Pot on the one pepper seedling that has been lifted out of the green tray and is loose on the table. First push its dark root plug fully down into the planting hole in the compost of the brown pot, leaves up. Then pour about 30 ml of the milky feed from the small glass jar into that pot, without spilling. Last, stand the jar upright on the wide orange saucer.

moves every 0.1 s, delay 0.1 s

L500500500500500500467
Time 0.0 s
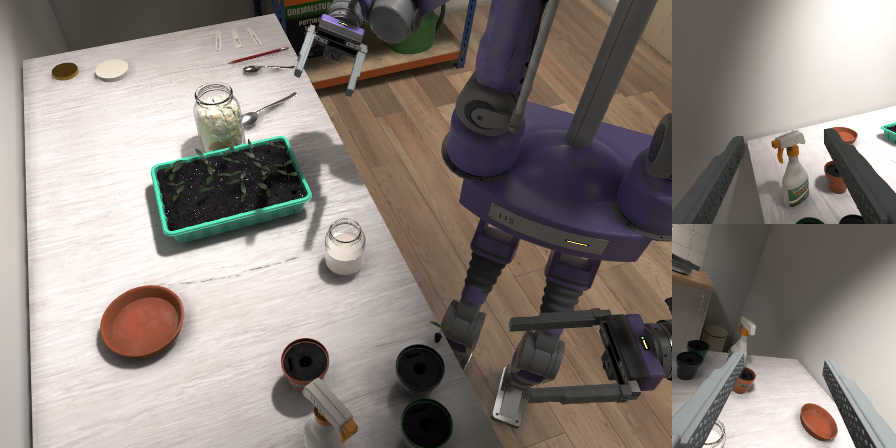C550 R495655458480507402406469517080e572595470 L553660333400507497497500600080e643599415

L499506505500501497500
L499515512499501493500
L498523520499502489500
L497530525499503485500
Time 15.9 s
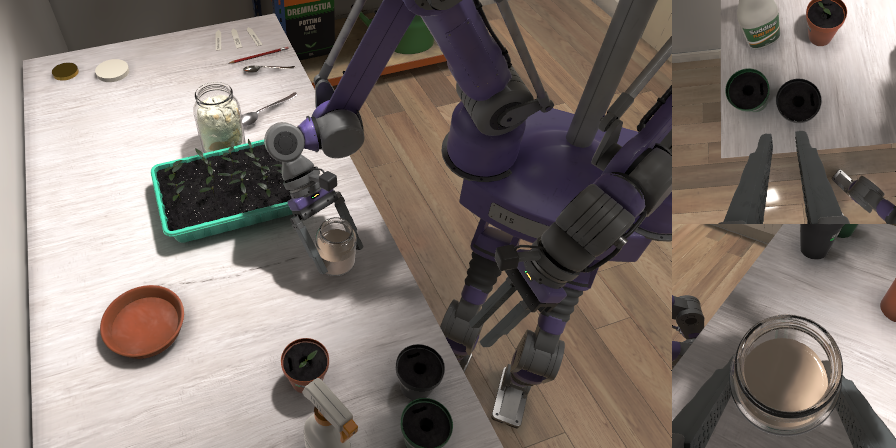C550 R498728415539578452421501438077e534607460 L553699363456588484467500595023e648595432

R468495464507504506500
R468495464507504506500
R468494465507504506500
R468494465506504506500
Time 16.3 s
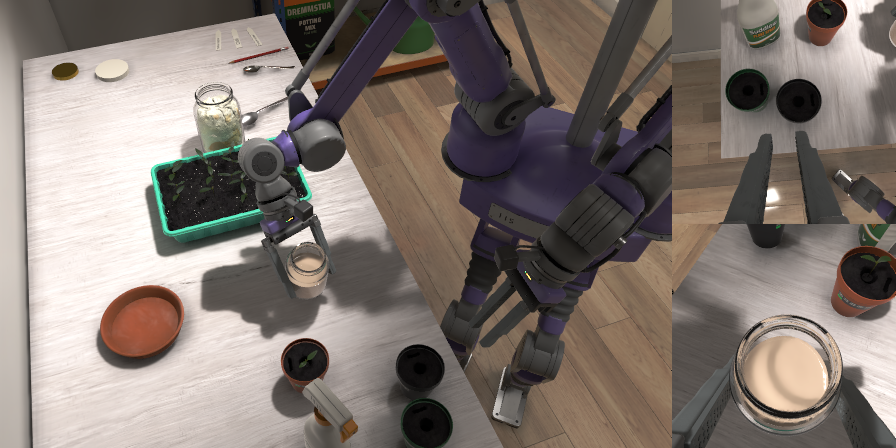C550 R484726400530586459418501442077e535608455 L553699363456588484467500594023e648595432

R470495467506504505500
R474496472506504505500
R481497480504503504500
R488497487
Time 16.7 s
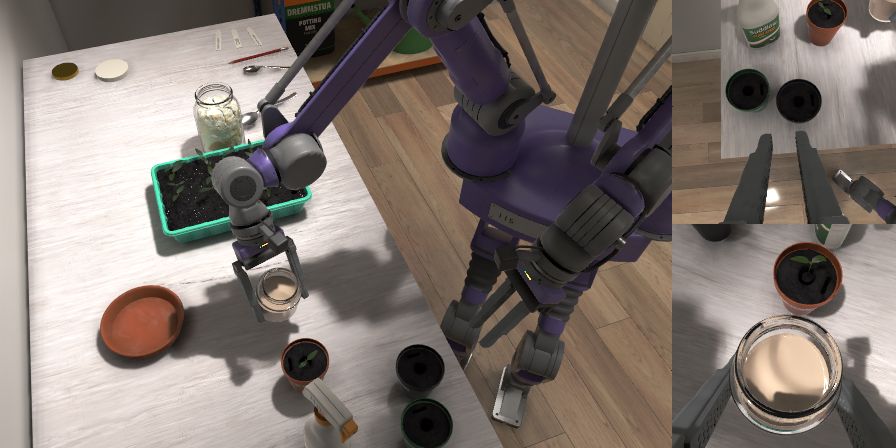C550 R474725389523591464416500446077e533611451 L553699363456588485467500595023e648595432

R494498494501501501500
hold
hold
hold
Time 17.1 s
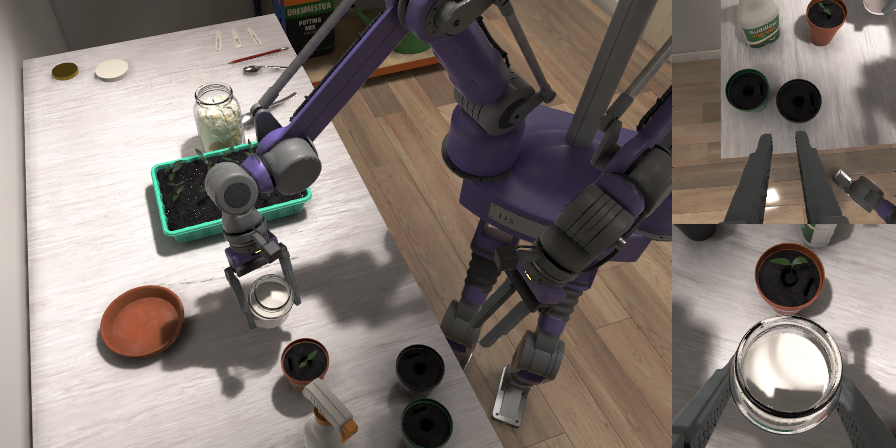C550 R473725388522591465415500447077e533612450 L553699363456588485467500595023e648595432

R500501500503500502500
R500503499507500505500
R501504499512500508500
R502503499515500509500
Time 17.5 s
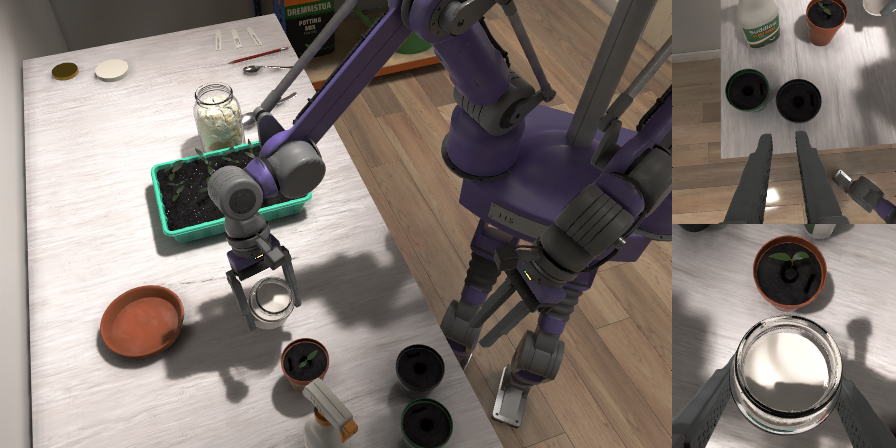C550 R473726388516595474415500447077e535611448 L553699363456588485467500595023e648595432

R502502498516500510500
R502502497516500511500
R501500498516500511500
R501498498517500510500
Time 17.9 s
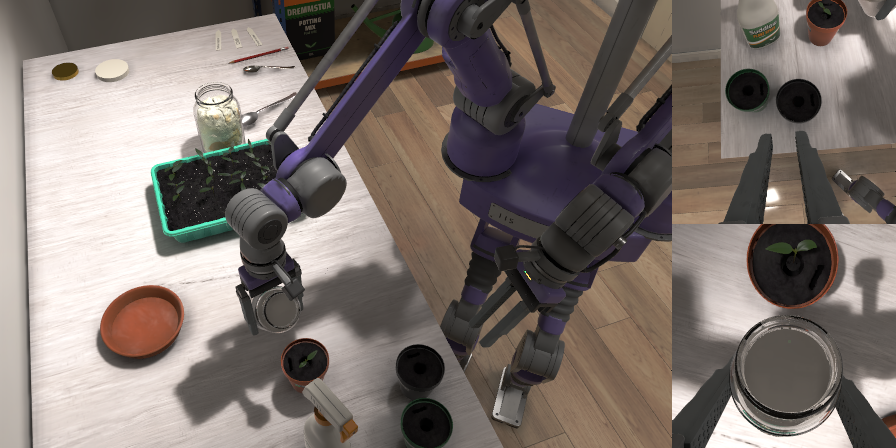C550 R474727387499600501415500447077e539611444 L553699363456588484467500595023e648595432

R501497499517500510500
R500496500516500511500
R500494501516500511500
R500492501517500510500
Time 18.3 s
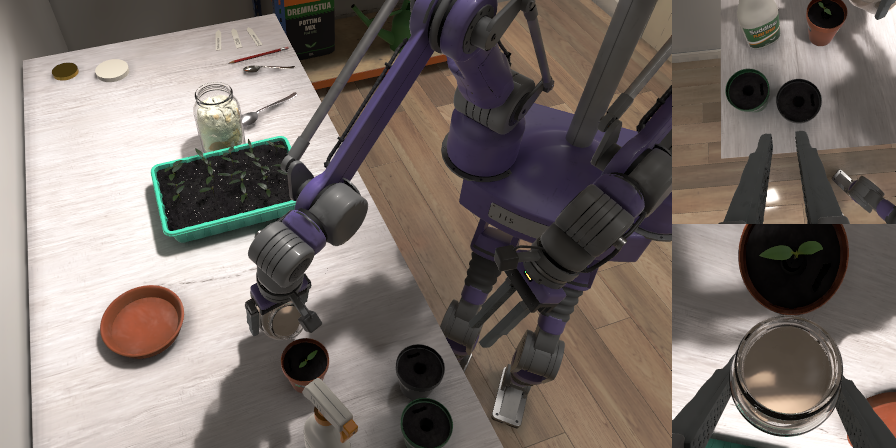C550 R474725387483595526415500447077e541614438 L553699363456588484467500594023e648595432

R499489502517500510500
R498489502515500510500
R499492501509500506500
R501497500502500501500
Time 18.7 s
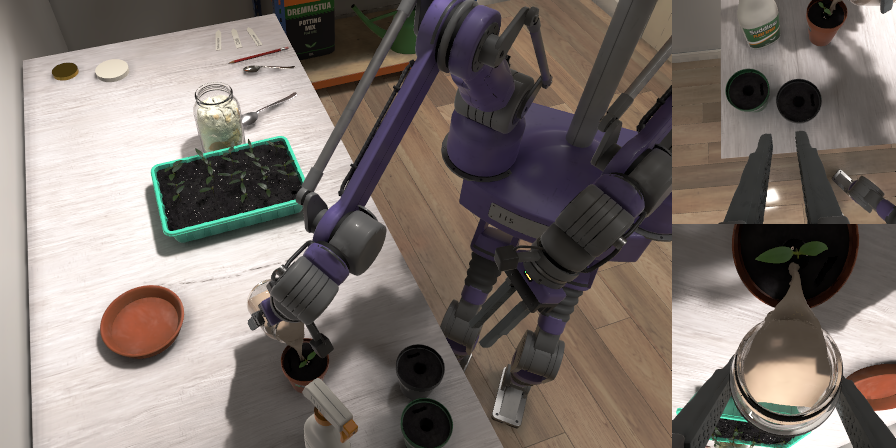C550 R473722387473587542415500447077e542617433 L553699363456588485467500595023e648595432

R501504500494500496500
R501509499487500492500
R501509498484500490500
R501507498483500489500
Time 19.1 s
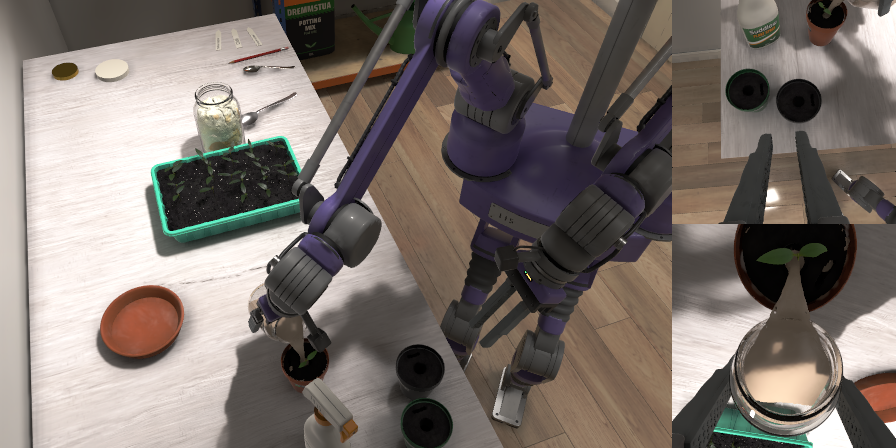C550 R474726387484596525415500447077e541615437 L553699363456588485467500595023e648595432

R501505499483500489500
R501503500483500490500
R500501501484500490500
R499500501484499489500
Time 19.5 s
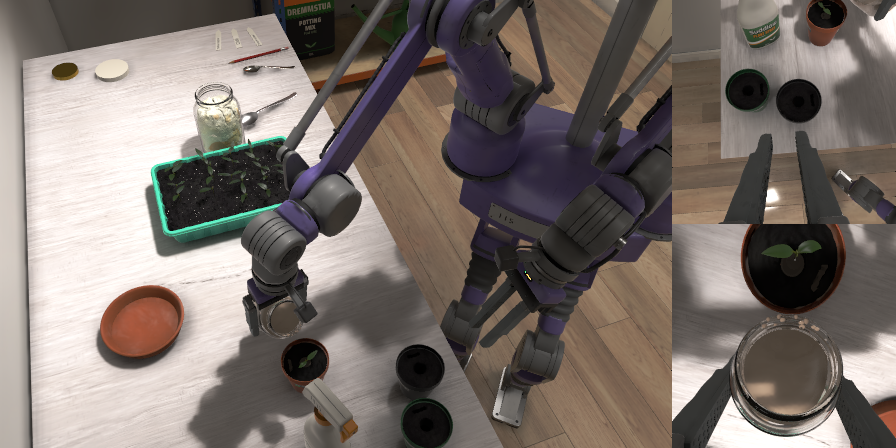C550 R474727387498600503415500447077e539612443 L553699363456588485467500595023e648595432

R499498502484500489500
R498497502484500490500
R491496502485502491500
R481496502485504492500
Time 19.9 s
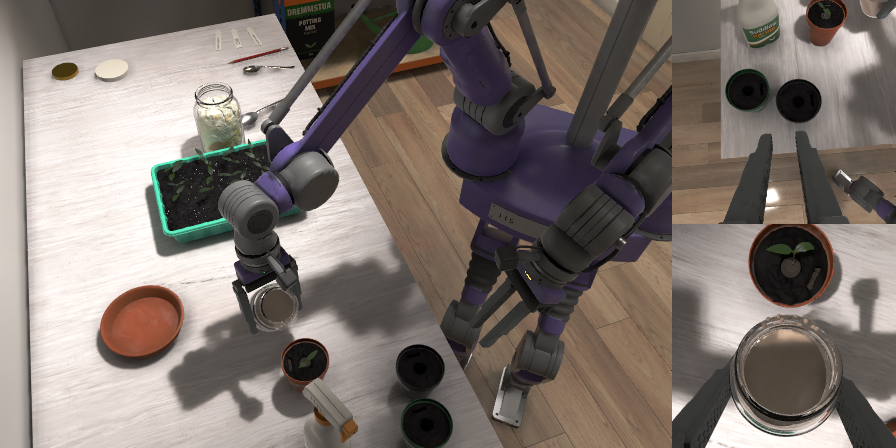C550 R472727387513597479415500448077e535612447 L553699363455588485467500595023e648595432

R467496501487507494500
R455497500488510496500
R449498499489512497500
R447497500490512497500
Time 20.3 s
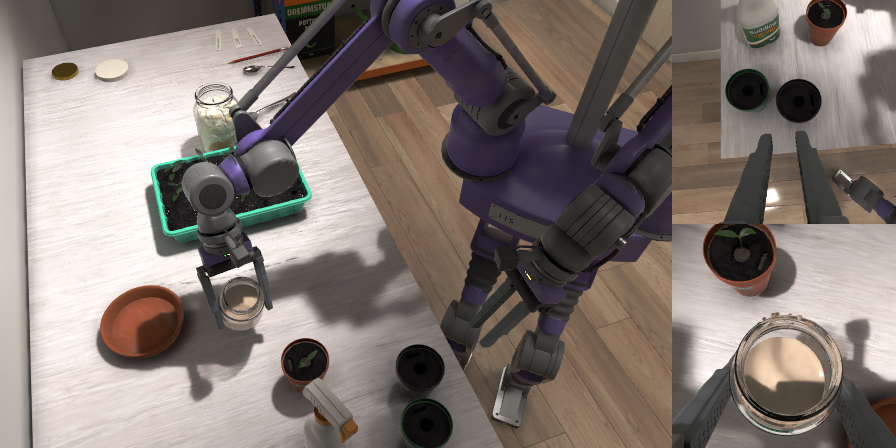C550 R455726387515590459408498460077e524618450 L553699363456588485467500595023e648595432

R447497500490512497500
R447497500489513497500
R446497500489513497500
R447497500490512497500
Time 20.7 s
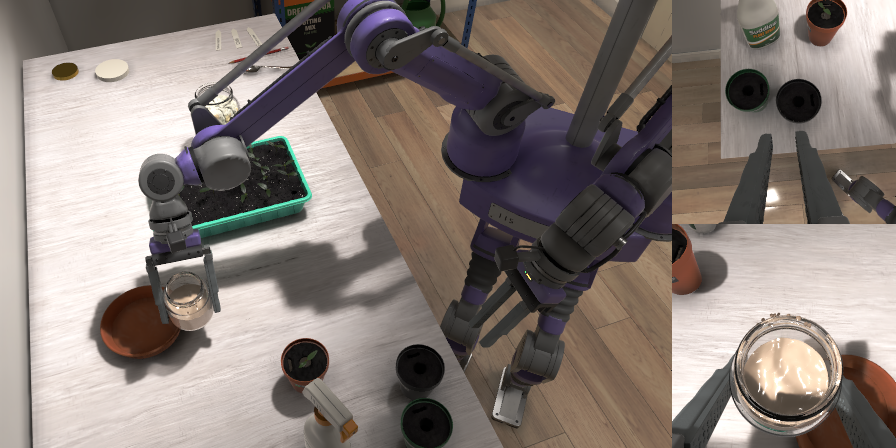C550 R431725387511582444403498478077e512630452 L553699363456588485467500595023e648595432

R450498500490512498500
R456500500491511498500
R471504500493509498500
R486508500495506499500
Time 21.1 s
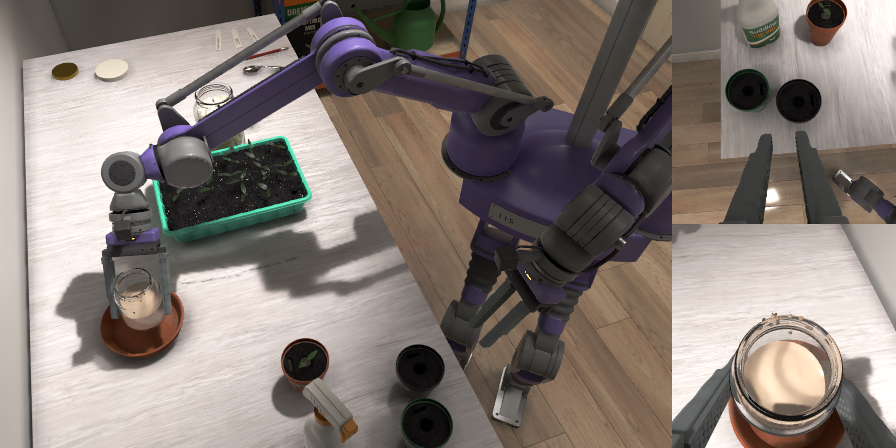C550 R412726387504573432400500495077e503642455 L553699363456588485467500595023e648595432

R497506499
hold
hold
hold
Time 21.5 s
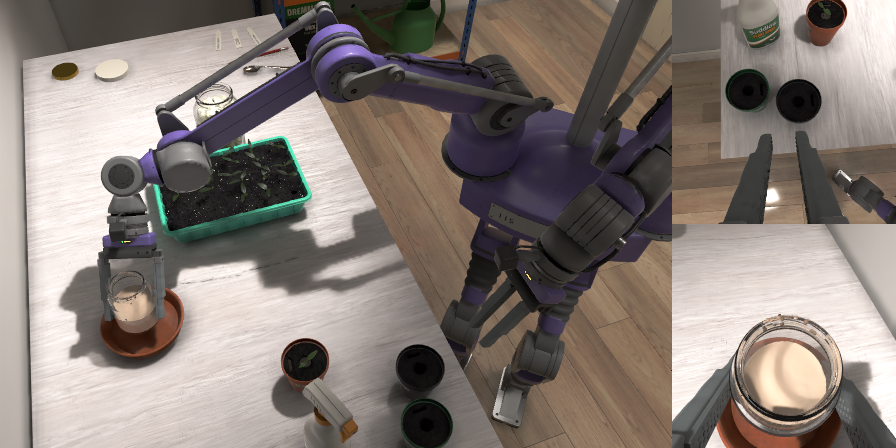C550 R412727387503572431400500496077e502643455 L553699363456588485467500595023e648595432

hold
hold
hold
hold
